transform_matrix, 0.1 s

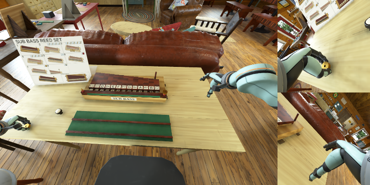R 491 -309 961, 10 0 -99, 99 0 10, 81, tips 13 -10 103, 20 89 104, 5 89 105. L 296 621 814, 0 0 -100, -78 -63 0, 19, tips 13 -22 104, 20 -53 105, 5 -55 105. Base. Camera 155 5 1331, 61 4 -79, 6 -100 -1
right matrix: 0.001 0.995 0.101 0.491 1.000 -0.001 -0.001 -0.309 -0.001 0.101 -0.995 0.961; gripper: 0.081; thumb: 0.013 -0.010 0.103; index: 0.020 0.089 0.104; middle: 0.005 0.089 0.105
left matrix: 0.628 -0.778 0.002 0.296 -0.778 -0.628 0.000 0.621 0.001 -0.001 -1.000 0.814; gripper: 0.019; thumb: 0.013 -0.022 0.104; index: 0.020 -0.053 0.105; middle: 0.005 -0.055 0.105
base: 0.000 0.000 0.000

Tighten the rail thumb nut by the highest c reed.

right matrix: -0.043 0.994 0.099 0.492 0.999 0.043 0.002 -0.302 -0.002 0.100 -0.995 0.961; middle: 0.006 0.090 0.106
left matrix: 0.628 -0.778 0.002 0.296 -0.778 -0.628 0.000 0.622 0.001 -0.001 -1.000 0.824; gripper: 0.004; thumb: 0.015 -0.038 0.100; index: 0.019 -0.046 0.103; middle: 0.005 -0.047 0.102
